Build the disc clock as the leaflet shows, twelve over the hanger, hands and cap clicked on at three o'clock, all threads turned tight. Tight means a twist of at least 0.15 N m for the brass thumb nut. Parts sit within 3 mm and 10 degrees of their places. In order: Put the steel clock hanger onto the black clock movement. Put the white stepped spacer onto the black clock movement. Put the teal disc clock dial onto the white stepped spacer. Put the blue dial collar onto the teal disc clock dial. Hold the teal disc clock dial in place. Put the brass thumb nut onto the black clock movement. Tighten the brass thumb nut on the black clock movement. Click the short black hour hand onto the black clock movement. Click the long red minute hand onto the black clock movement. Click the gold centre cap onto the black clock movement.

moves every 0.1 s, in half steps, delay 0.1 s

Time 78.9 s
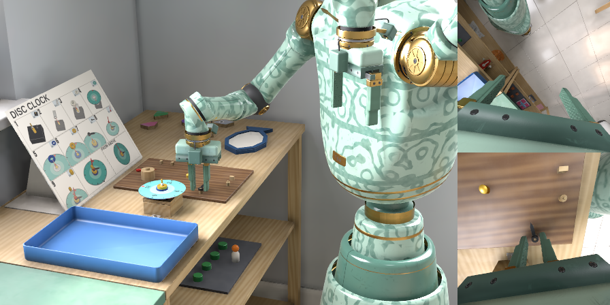C521 R481701715500600500598500480013e520657775 L559610587501600500539500408110e629536590

hold
hold
hold
R501470501
R501438499
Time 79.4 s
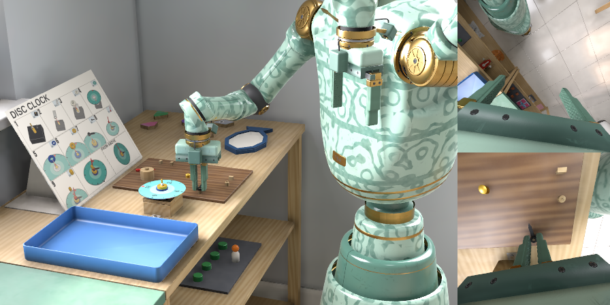C521 R481700715500600500598500480013e519657775 L559610587501600500539500408110e629536590

R493410493500502500500
R481400482501504499500
R459410462501508499500
R438434446500512497500
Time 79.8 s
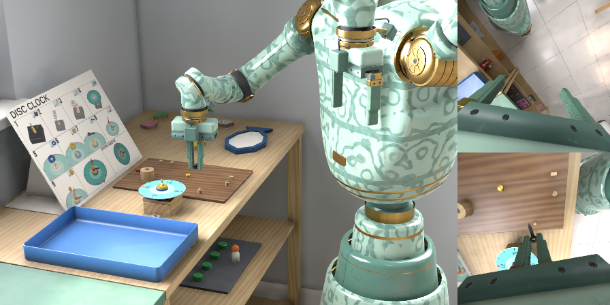C521 R478682712499600501598501478013e509648776 L559610587501600500539500408110e629536590

R426464435499514499500
R424484432499516501500
R435496443499514501500
R454498458499510501500
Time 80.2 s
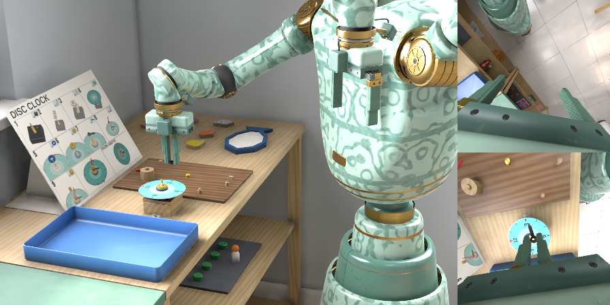C521 R463676699501600501595499468013e497640762 L559610587501600500539500408110e629536590

R475500477
hold
R500500500500500503500
hold
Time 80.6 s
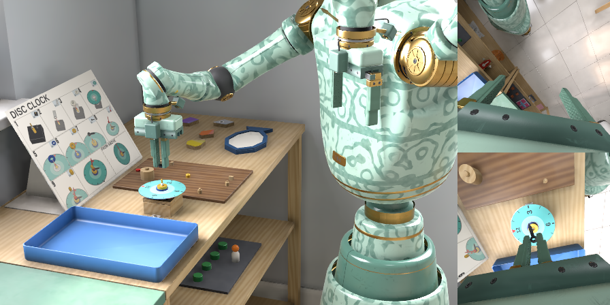C521 R459676695501600500594500465013e496639754 L559610587501600500539500408110e629536590

hold
R500506503500504500500
R499514504500508500500
R497522503
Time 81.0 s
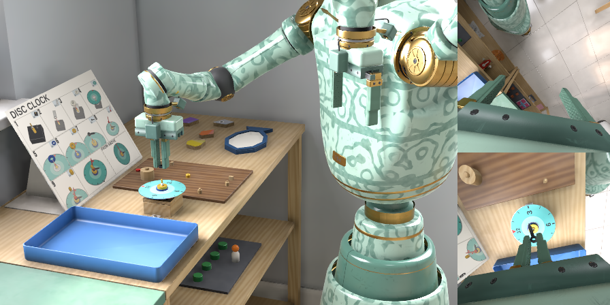C521 R459677695500600501593500463013e496639754 L559610587501600500539500408110e629536590

R500526500500504500500
R500530500
R500532500499502501500
R501532501
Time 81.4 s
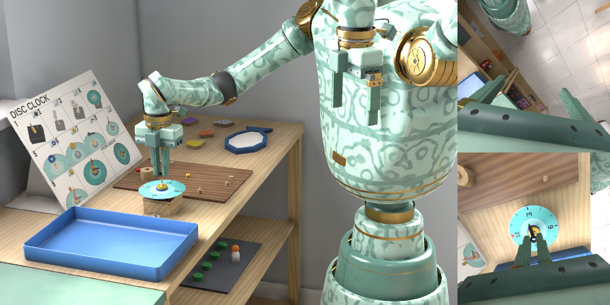C521 R458683696500600501592500461013e498642754 L559610587501600500539500408110e629536590

R501526501
R500522500500500500500
R500518500
R500516500
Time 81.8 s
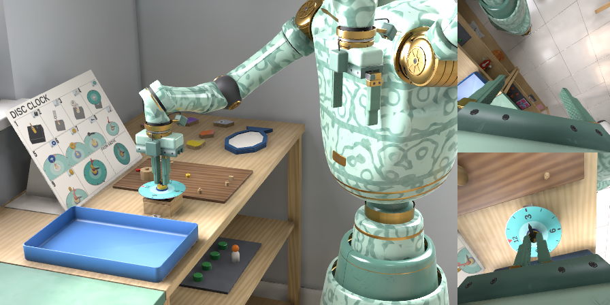C521 R458688696500600500592500460013e500645753 L559610587501600500539500408110e629536590

R501516501
hold
hold
hold
R500508503
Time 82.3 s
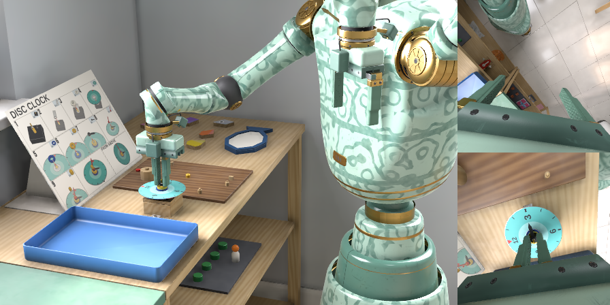C521 R459688695500600500592500460013e500646753 L560610587501600500539500408110e629536590

R500500503501500499510
hold
hold
hold
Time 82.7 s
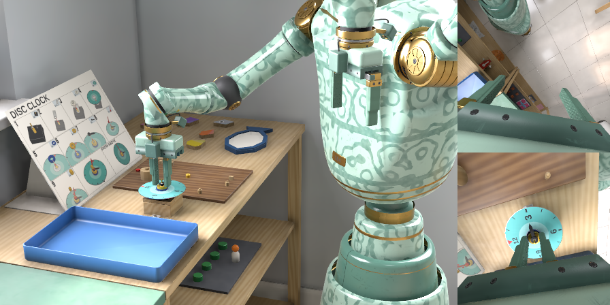C521 R458689696500600501592500461023e500645753 L559610587501600500539500408110e629536590

R501496499
hold
hold
hold
R501480501e497498500
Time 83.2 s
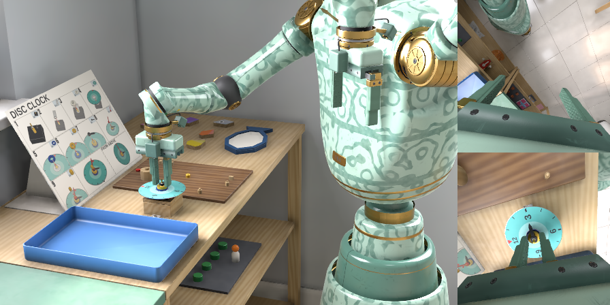C521 R458688696500600501592500460023e500645753 L559610587501600500539500408110e629536590

R499464504500502500500
R492462523500512500500
R482474546500522500504
R474488576500536500500
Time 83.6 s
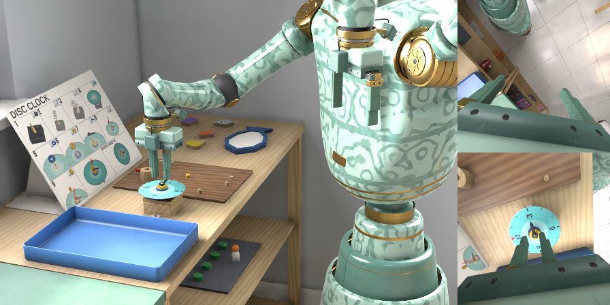C521 R458683697500600500591500457023e498643755 L559610587501600500539500408110e629536590

R463496599499550499500
R458500616499558499500e513488572
R452500629500564500500e517486570
R451500637500566500500e516482566
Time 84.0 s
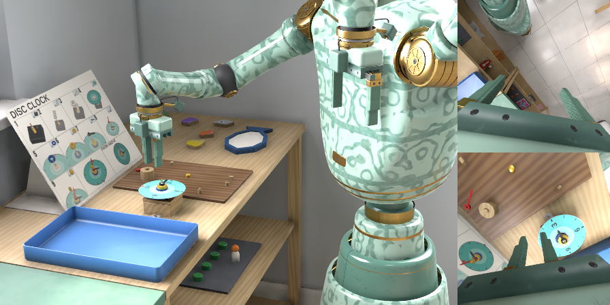C521 R451681716500600500572500431027e499640768 L559610587501600500539500408110e629536590

R452500632500566500500e514480559
R457506621500562500500
R459514606500554500500
R470536583501542501500
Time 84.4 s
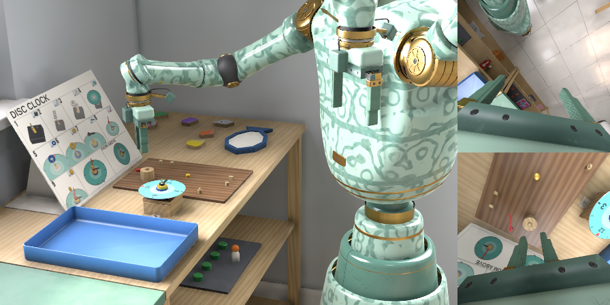C521 R441682743501600500533499406027e502636780 L559610587501600500539500408110e629536590

R480554557501528501500
R490552529501514501500
R496540510
R500522497
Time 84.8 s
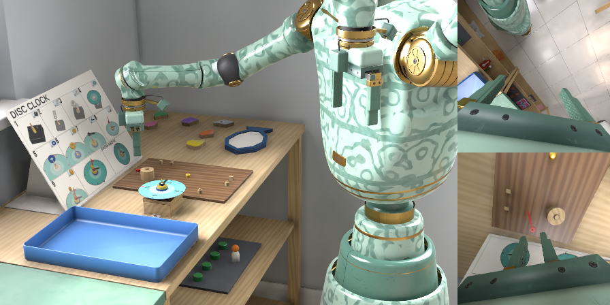C521 R436691756501600500511500401027e504637781 L559610587501600500539500408110e629536590

hold
hold
hold
R500506503
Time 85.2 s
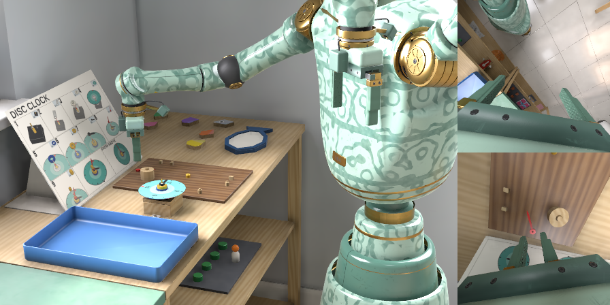C521 R436694756500600500511500401027e504638780 L559610587501600500539500408110e629536590

R500516506500498500500
R500524506
R500528503
R501530501
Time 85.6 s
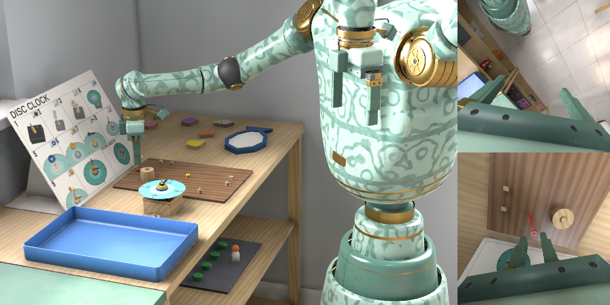C521 R436697757500600500512500401027e504639780 L559610587501600500539500408110e629536590

R501528501
R500520500
R500510500
hold
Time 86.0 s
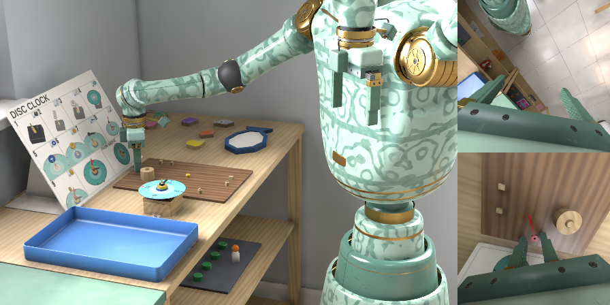C521 R436703757500600500512500401027e505641778 L559610587501600500539500408110e629536590

hold
R500498500500500500473
hold
hold
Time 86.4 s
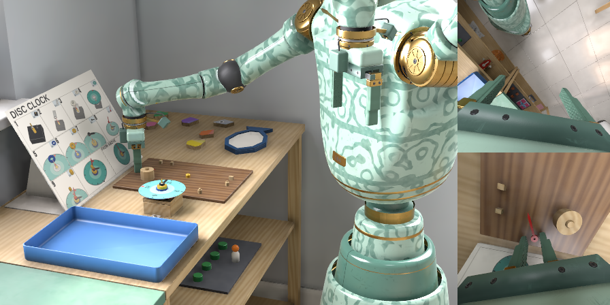C521 R436703757500600500512500401013e505641778 L559610587501600500539500408110e629536590

hold
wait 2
R501470501
R503438500500498500500
R504408496500494500500
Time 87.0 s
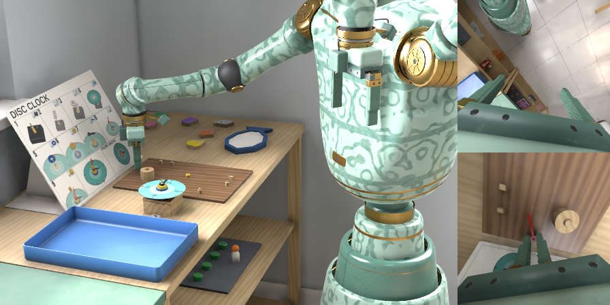C521 R436699757500600500512500401013e504640779 L559610587501600500539500408110e629536590

R505396488500486500500
R509400476500470500500
R515420463500452497500
R522452447500434497500e490496488
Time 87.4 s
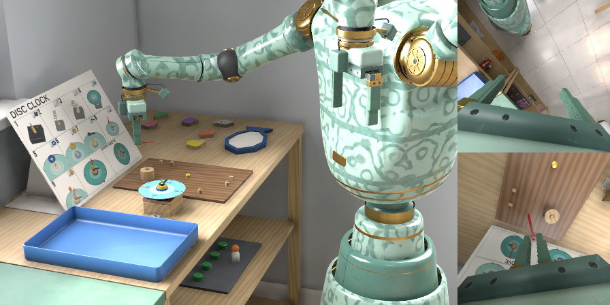C521 R437680753499600500527500404013e503634783 L559610587501600500539500408110e629536590

R526480437501420499500e493512478
R529498427500410500500e496520469
R529500421500402500500e494520465
R532500415500396500500e494520459
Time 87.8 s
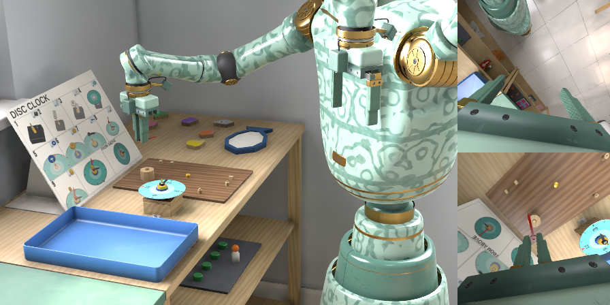C521 R442676740500600500576500435013e501635780 L559610587501600500539500408110e629536590

R533500411500392500500e491522454
R533498411500390500500e492522449
R534500412501392501500e489514452
R533498414501394501500e490506455
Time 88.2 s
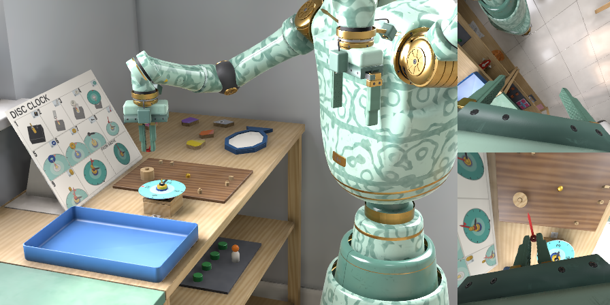C521 R449676722500600500600500507013e500640770 L559610587501600500539500408110e629536590

R531498419500398500500e488500457
R529498424499404499500e490498458
R525500431499414501500e493502458
R522500441499428501500e493498466
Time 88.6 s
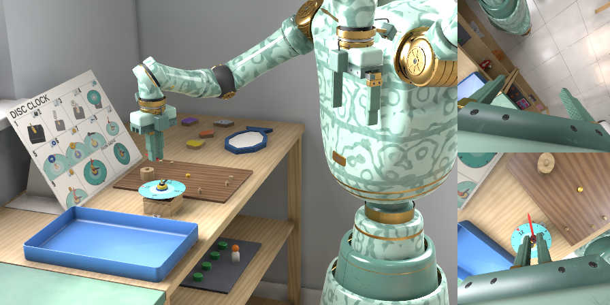C521 R455676705500600500571499571013e497640761 L559610587501600500539500408110e629536590

R519500452500440500500e492496473
R513498468500460500500
R509498481500476500500
R504498493
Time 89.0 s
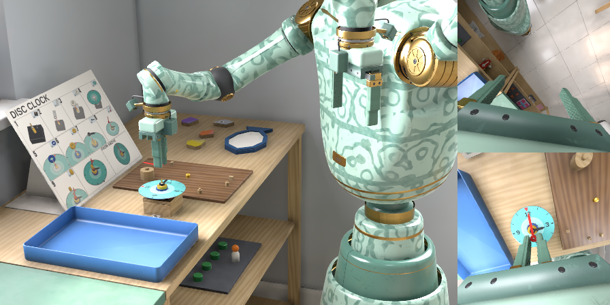C521 R458676696500600501540500592013e496640755 L559610587501600500539500408110e629536590

hold
R500500500
hold
R500500500500498500500
R500506500500494500500
R501512499500490500500
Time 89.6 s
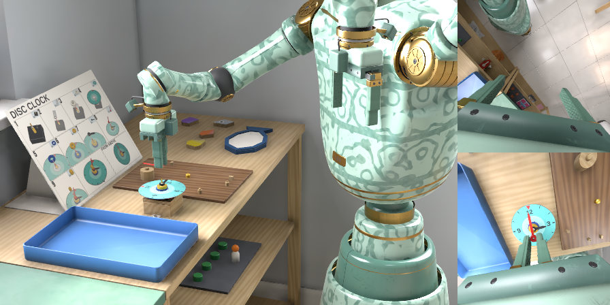C521 R458676696500600500537500593013e496640754 L559610587501600500539500408110e629536590

R501520499500490500500
R500526500499494501500
R500530500
R500530500
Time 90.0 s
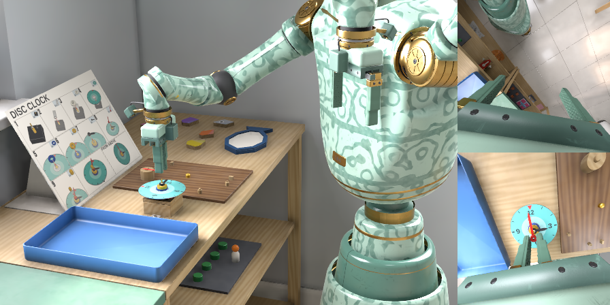C521 R458680695500600500531500595013e498642753 L559610587501600500539500408110e629536590

R500528500
R501526501
R501520501
R500516500
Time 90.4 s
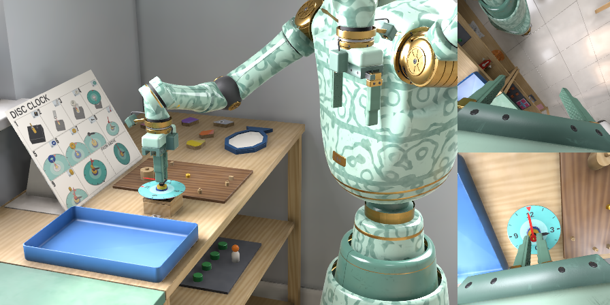C521 R458686695500600500531500595013e500646752 L559610587501600500539500408110e629536590

R500516500
R501520501
hold
hold
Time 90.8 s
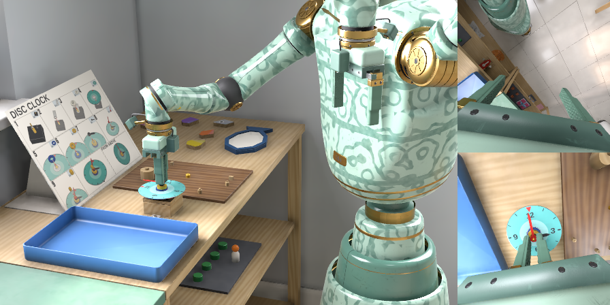C521 R458687695499600500531501595013e501646752 L560610587501600500539500408110e629536590

R501510501
R501502501501500499510e504504496
hold
hold
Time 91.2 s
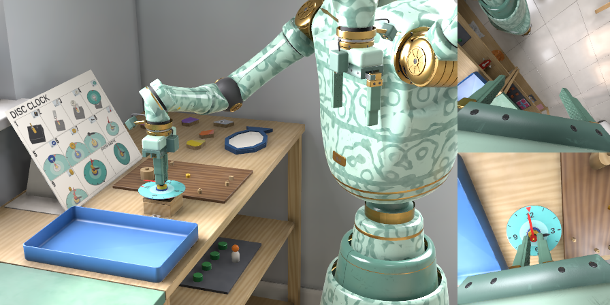C521 R458687695500600500531500595015e501646752 L559610587501600500539500408110e629536590

hold
hold
R500498500
hold
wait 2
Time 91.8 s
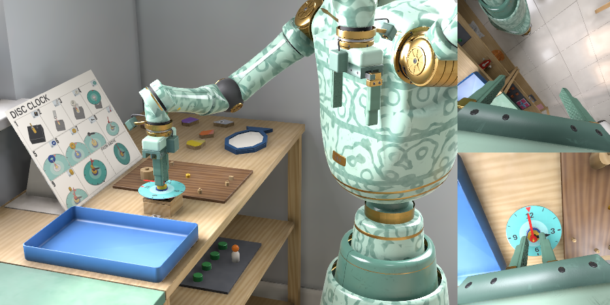C521 R458687695500600500531500595023e501647752 L559610587501600500539500408110e629536590

R500482500
R502468504500502500500
R507470522500518500500
R513484545500538500503
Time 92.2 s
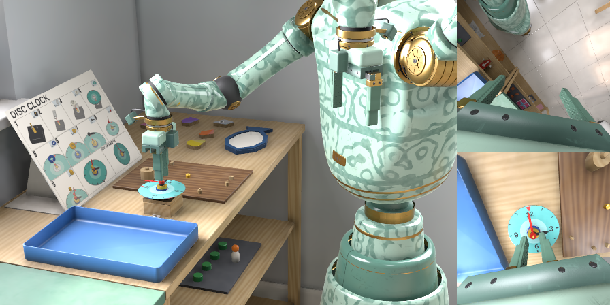C521 R459683696500600500533500595023e500645752 L559610587501600500539500408110e629536590

R520492570499560499500
R525498591499578499500
R530500606500592497500e527484609
R533500612500598497500
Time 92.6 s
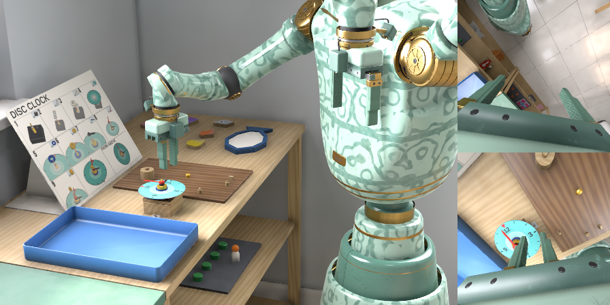C521 R462681709499600500566501576026e501643767 L559610587501600500539500408110e629536590

R535500613500598497500
R532502610500596497500
R527516598500586497500e550466587
R522532583500572500500e550480567
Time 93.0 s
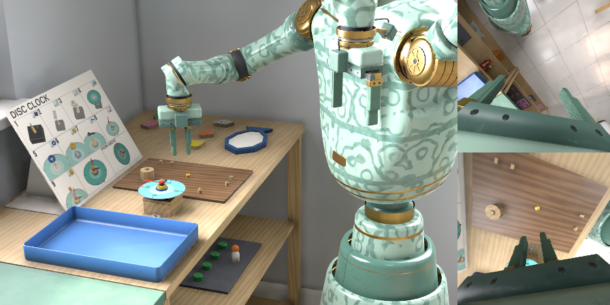C521 R470682734500600500600500508026e509636790 L559610587501600500539500408110e629536590

R517550556500548500500
R510556531501526499500
R502542513
R502522504500502500500
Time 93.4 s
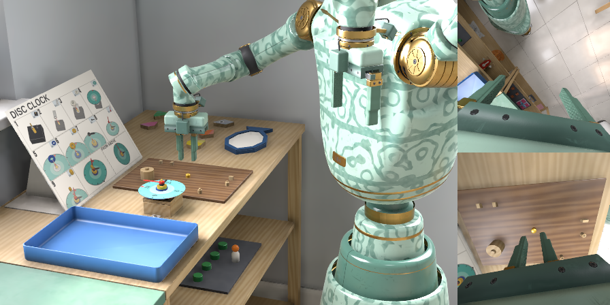C521 R473692744500600500597500478026e518634800 L559610587501600500539500408110e629536590

R501508501
hold
R500500500
hold
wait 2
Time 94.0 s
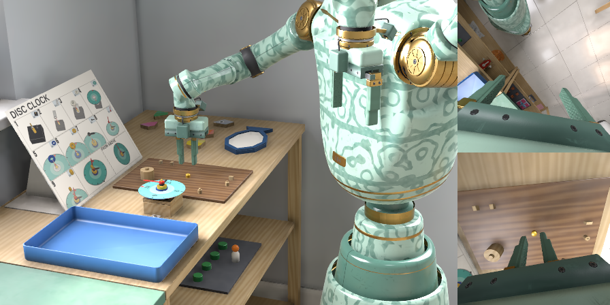C521 R473694744500600500597500478026e519636800 L559610587501600500539500408110e629536590

R500506497
R498516496
R497524494
R497528494
R499530499
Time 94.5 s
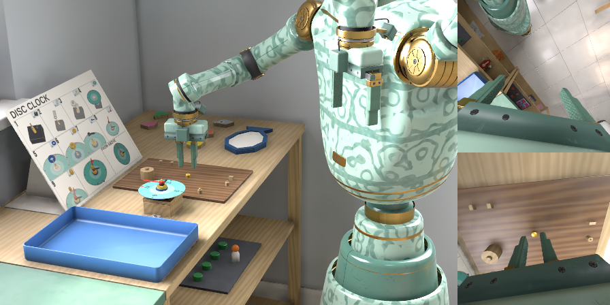C521 R472697743500600500597500478026e519638798 L559610587501600500539500408110e629536590

R500528500
R500518500
R500508500
hold
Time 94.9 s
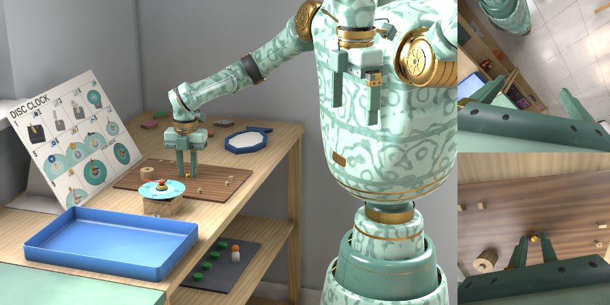C521 R472702743500600500597500478026e520641797 L559610587501600500539500408110e629536590

R500502500
R500500500500500500474
hold
hold
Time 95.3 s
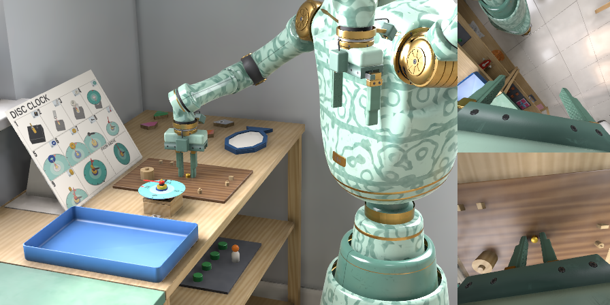C521 R472703743500600500597500478012e520641796 L559610587501600500539500408110e629536590

hold
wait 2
R500470500
R501438499
R498410487
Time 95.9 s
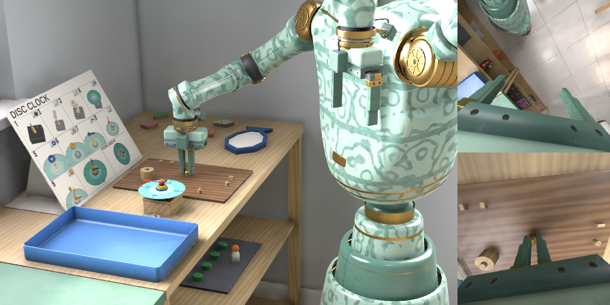C521 R472699743500600500597500478012e519640797 L559610587501600500539500408110e629536590

R495402473e464468492
R486416444e452488461
R478440415e440504432
R470466388e434518404
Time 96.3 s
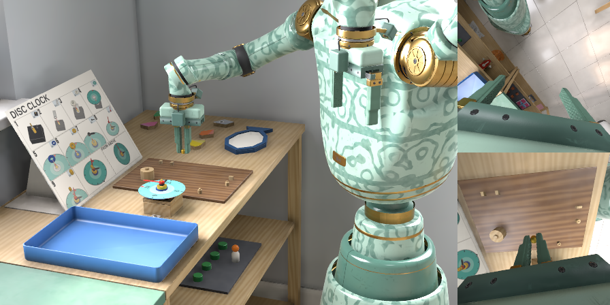C521 R470681735500600500597500478012e513634795 L559609587501600500539500408110e629536590

R466486377e440522388
R466498374e448520382
R468498381e460512384
R473498396e472508398
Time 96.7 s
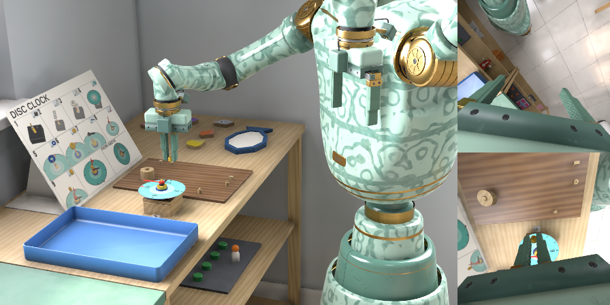C521 R462679710501600501597500478012e500637773 L559610587501600500539500408110e629536590

R478498417
R488500451
R495500479
hold
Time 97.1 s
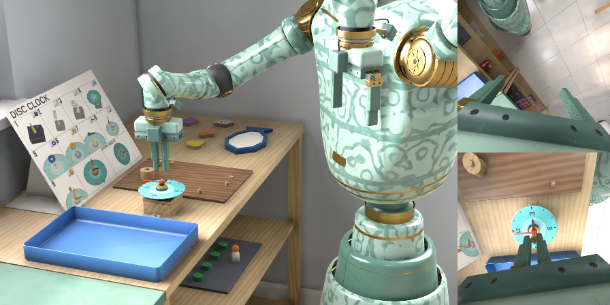C521 R458678696500600501597500478012e495638756 L559610587501600500539500408110e629536590

hold
hold
R501506501
R501512501
R501518501
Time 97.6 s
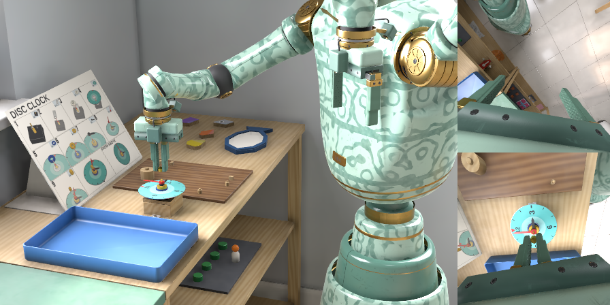C521 R458679695500600500597500478012e495638756 L559610587501600500539500408110e629536590

R501520501
R501522501
R501522501
R499520501
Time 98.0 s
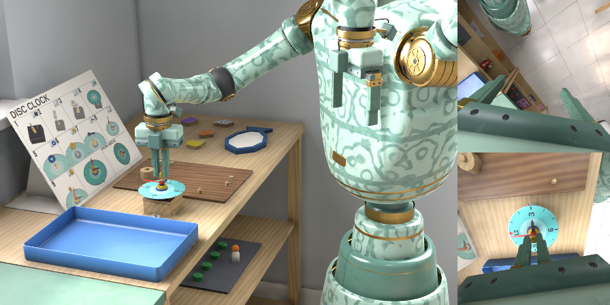C521 R458682696500600500597500478012e496640756 L559610587501600500539500408110e629536590

R500516500
R500514500
R501514501
R501516501
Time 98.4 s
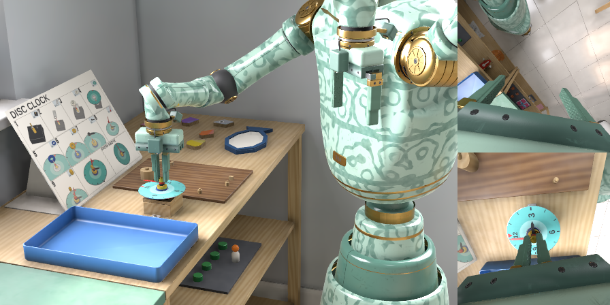C521 R458686696500600500597500478012e497642755 L560610587501600500539500408110e629536590

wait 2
R501508501
R501500501501500499510
R501498501
hold
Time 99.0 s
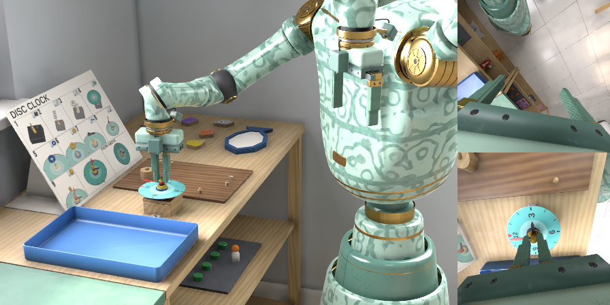C521 R458686696500600500597500478022e497642755 L559610587501600500539500408110e629536590

hold
hold
hold
R500476500
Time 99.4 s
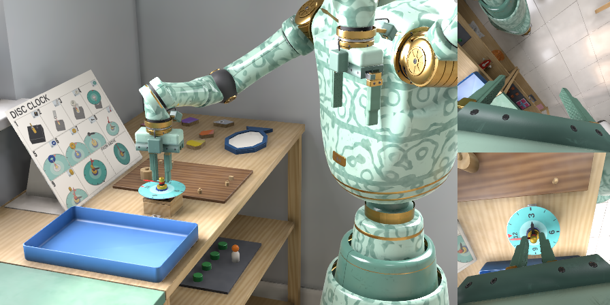C521 R459685696500600501597500478022e497641755 L559610587501600500539500408110e629536590

R504450501500500500538
R517428508
R536418517
R553424525e485456546
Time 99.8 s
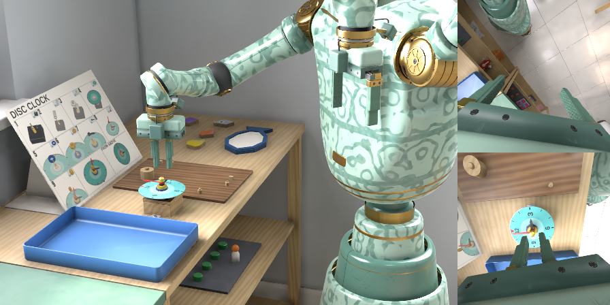C521 R461675697500600500597501478022e494637758 L559610587501600500539500408110e629536590

R563438528
R561464526
R548486519
R529500510
